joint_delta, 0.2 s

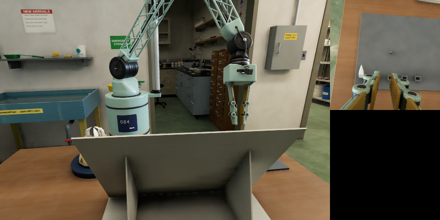R joints -53 36 114 -36 27 91, 550 529 113, 29 -7 -95, -12 -99 3, 23. Torso joints 155. Camera 1265 103 399, -95 12 -29, 13 99 -2

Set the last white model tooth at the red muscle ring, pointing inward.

R482511487493473480500
